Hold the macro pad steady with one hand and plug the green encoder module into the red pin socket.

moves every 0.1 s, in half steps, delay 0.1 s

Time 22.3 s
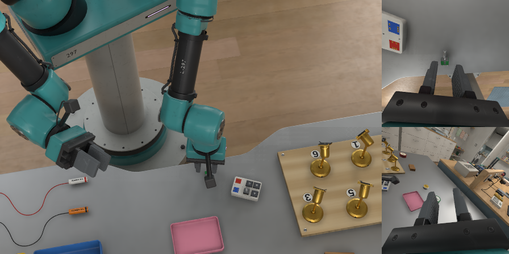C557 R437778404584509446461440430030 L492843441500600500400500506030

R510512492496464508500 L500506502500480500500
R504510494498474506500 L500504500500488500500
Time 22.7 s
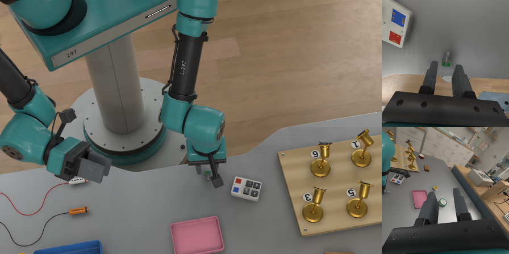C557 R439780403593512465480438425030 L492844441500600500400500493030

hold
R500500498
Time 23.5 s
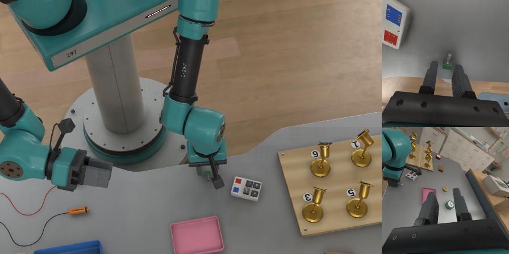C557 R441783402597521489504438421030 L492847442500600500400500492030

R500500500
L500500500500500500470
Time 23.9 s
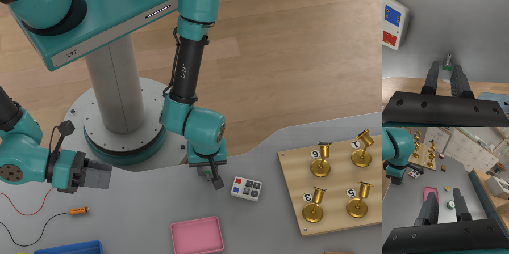C557 R441783402597522491507438422030 L492847442500600500400500492021

hold
hold
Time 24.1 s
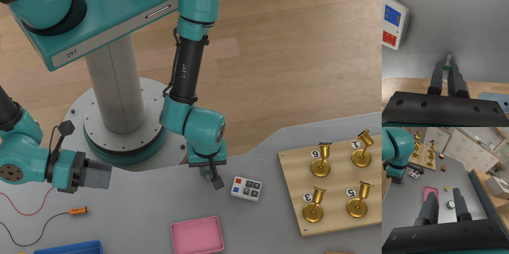C557 R441783402597522491507438422030 L492847442500600500400500492013

hold
R502502500502494502500 L500476500
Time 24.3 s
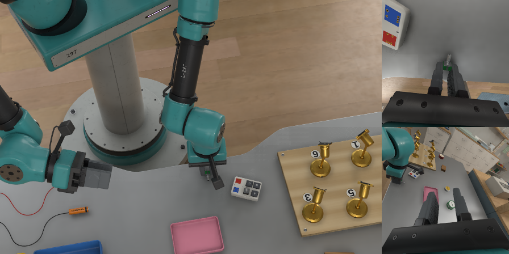C557 R441783402597522491507438422030 L492847442500600500400500492013

R502506498502488506500 L502454498498502500500
R502508498502482510500 L506456496490512504500
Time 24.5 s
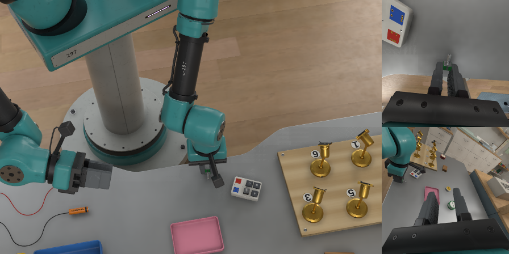C557 R441784402597523494510439421030 L492844442500600500400500492013

R504512498505478512500 L508470494484522509500
R504512496507478514500 L510478494482526511500
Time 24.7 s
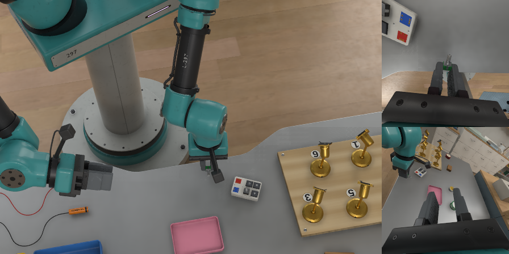C557 R441785402596528501518441422030 L493839441498600495400498498013

R502512496507478514500 L510482492481526511500
R502510496505478514500 L510486492481526513500
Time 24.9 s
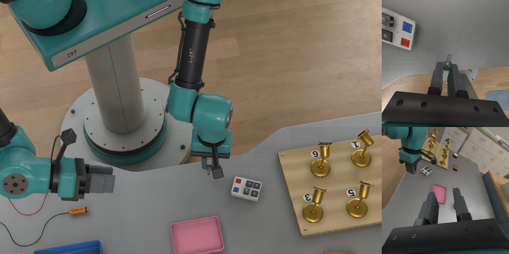C557 R442786401593534512530445422030 L494837440491599487401493511013

R504512496505478516500 L508486492481526513500
R504510496507480516500 L510486494481526511500
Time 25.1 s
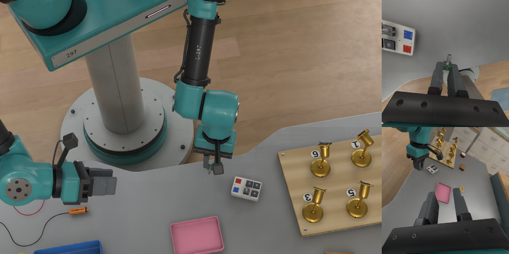C557 R442787401591537518537447424030 L495836439486597482402490519013

R502512496507480516500 L510486494482528511500
R500512496505480516500 L510484494482528511500
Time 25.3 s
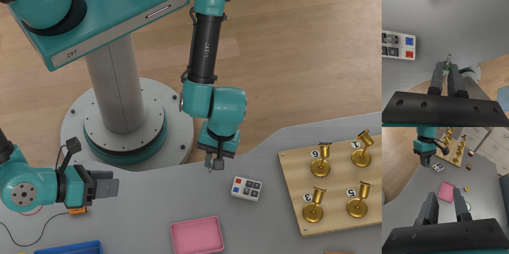C557 R442789400587542527546452426030 L496834439480595477405488530013

R504512498505482516500 L508484494481526511500
R518510507505484514500 L510484494481526513500
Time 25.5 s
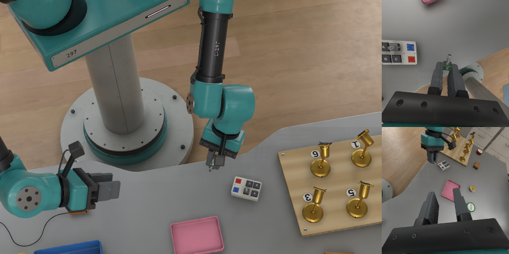C557 R443790400580548535556457429030 L497832438472592471411486543013

R535512520504488510500 L508484494481528513500
R550512532502494506500 L508484494481528511500
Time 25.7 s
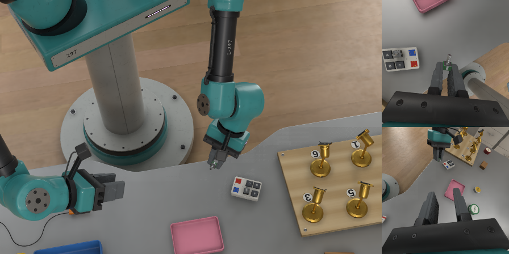C557 R445791401577550539560460431030 L498831437467589469415486550013

R558510537 L510484494481528511500
R562510541 L510484496481528511500
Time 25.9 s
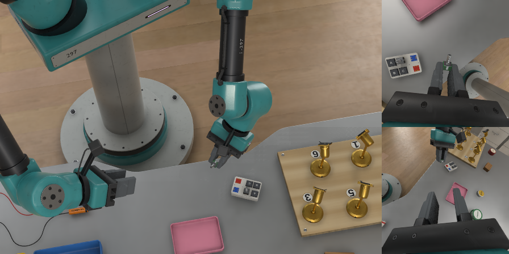C557 R451793405576551541562462432030 L498829436460585466421486560013

R562512541 L510484496481526513500
R562510541 L508484494481526513500
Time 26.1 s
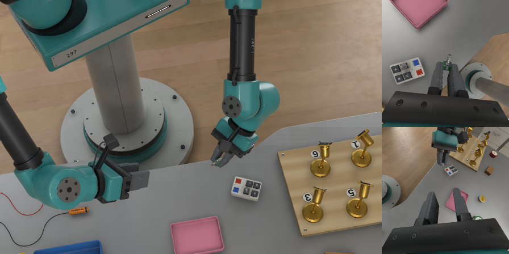C557 R460794411576551541562462432030 L500827436451579464430488570013

R562510541 L508484496481526511500
R562510541 L510484496481528511500
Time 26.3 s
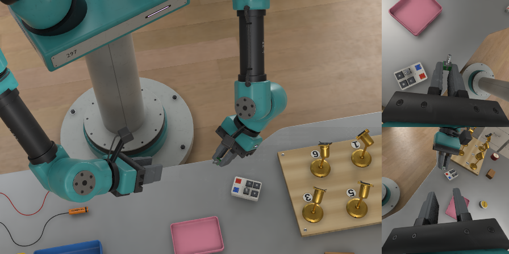C557 R467795415576551541562462432030 L500825435444574464438491578013

R564510541 L510484496479528511500
R562510539 L508484498481526511500
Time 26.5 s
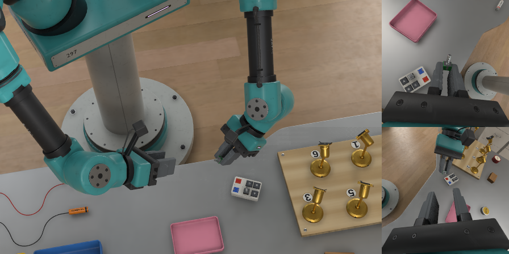C557 R472796419576551541562462432030 L502824435439571465445494583013

R562512541 L510484498481526513500
R562512541 L510484498481526513500
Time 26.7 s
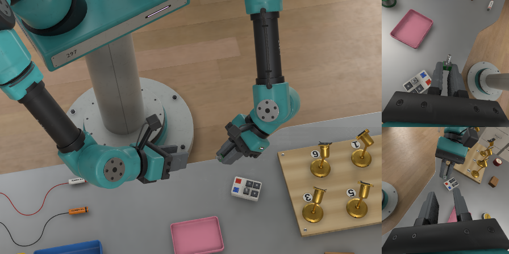C557 R479797423576551541562462432030 L502822434432565466453498588013

R564510543 L510484498481526511500
R562510541 L510484498481526511500
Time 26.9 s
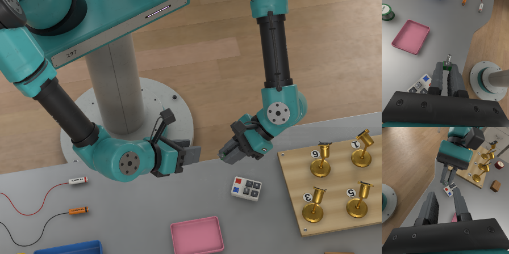C557 R486799427576551541562462432030 L503820434426559468463503593013

R562510539 L510484498482526511500
R548508532 L506488498486520509500
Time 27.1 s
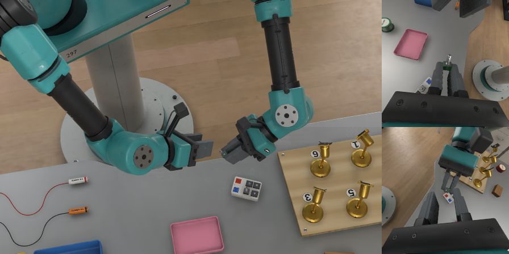C557 R493800432576551541562462432030 L505818434421554472472508596013

R533506522 L504492498488514507500
R514502509 L502498500494508504500
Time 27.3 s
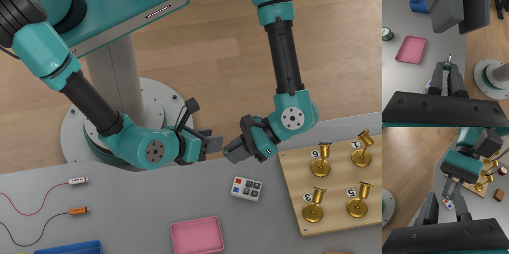C557 R498801435576551541562462432030 L505817434417550475478513597013

R504500502
R500500500 L500498500
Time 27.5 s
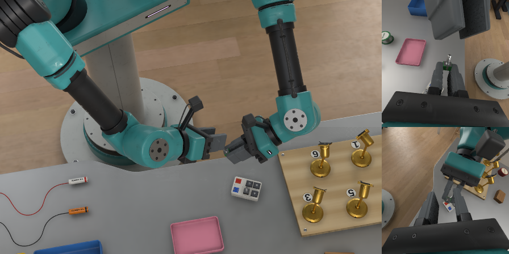C557 R499801436576551540562462432030 L505817434416549476481514597013

hold
hold
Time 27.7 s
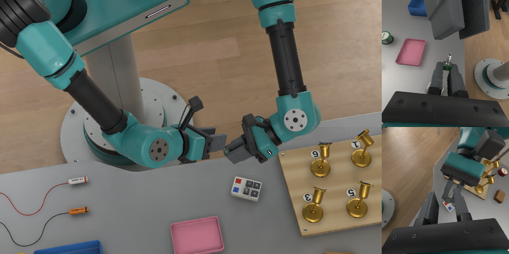C557 R499801436576551540562462432030 L505816434416549476481514597013

hold
R506512498500500500492
R512524497
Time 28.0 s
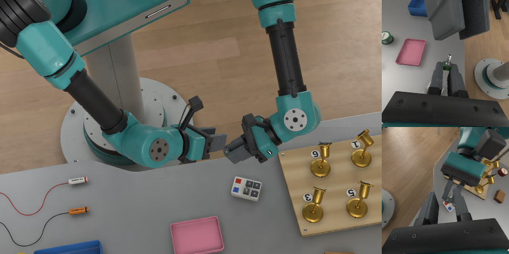C557 R499801436576551540562462432030 L505816434416549476481514597013

R514530497500502500500
R514526497
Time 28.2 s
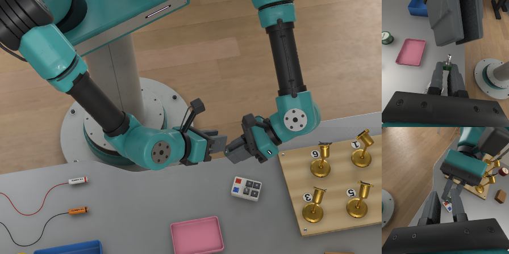C557 R500803436576551541562462432022 L505816434416549476481514597013

R512520499
R508514500
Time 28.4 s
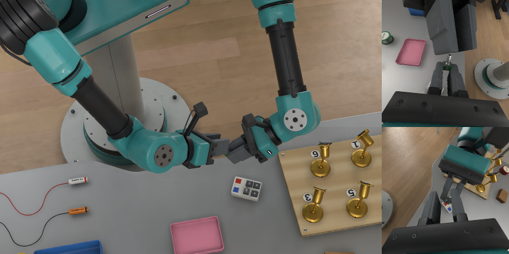C557 R502806435576551540562462431022 L505816434416549476481514597013

R504508500
hold
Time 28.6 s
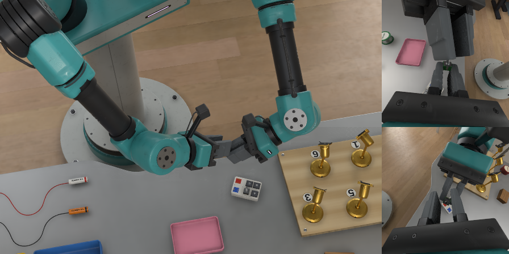C557 R503808435576551540562462431022 L505816434416549476481514597013

hold
R500500500500500500478
hold
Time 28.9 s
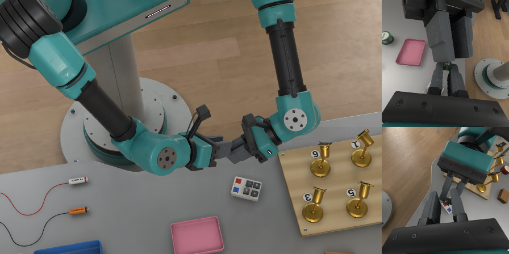C557 R503808435576551540562462431022 L505816434416549476481514597013

hold
hold
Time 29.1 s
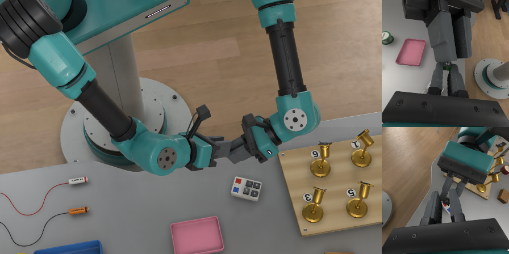C557 R503808435576551540562462431013 L505816434416549476481514597013

hold
hold
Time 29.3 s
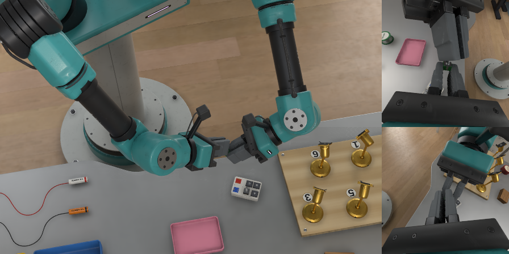C557 R503808435576551540562462431005 L505816434416549476481514597013

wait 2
L500500500500500500513
hold
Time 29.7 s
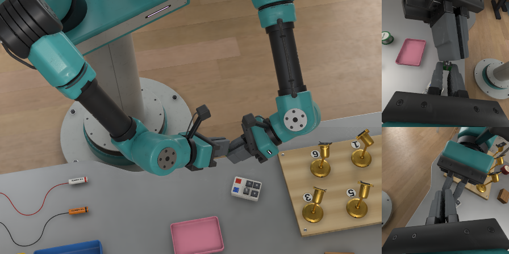C557 R503808435576551540562462431005 L505816434416549476481514597013

hold
hold
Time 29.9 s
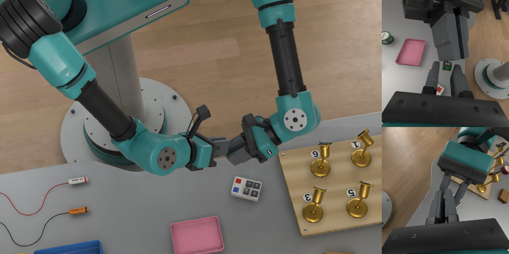C557 R503808435576551540562462431005 L505816434416549476481514597026

R496492500 L510506502500500498504
R486480499502502504500 L528518503
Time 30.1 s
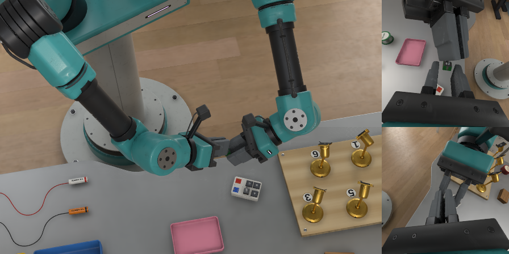C557 R503808435576551540562462431005 L506817434416549476481514597029

R486490497502508510500 L532526500502506492510
R496516492505516518500 L522528497505514482500
